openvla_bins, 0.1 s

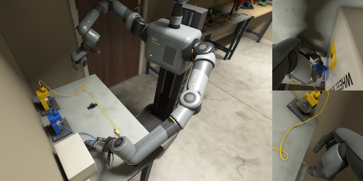R -364 -159 1040, -16 51 84, -87 33 -37, 19, tips 16 21 124, 26 71 125, 6 43 75, -13 40 67. L -226 253 766, -96 -17 22, -13 -42 -90, 0, tips 13 -38 122, 25 -59 125, 6 -45 64, -14 -43 57. Base. Camera 769, 5 -72 -69

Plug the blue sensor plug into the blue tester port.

128 128 128 128 128 128 52 128 128 128 128 128 128 128 128 128 128 128 128 128 128 128 128 128 128 0 126 134 130 129 120 132 128 128 128 128 128 128 128 128 128
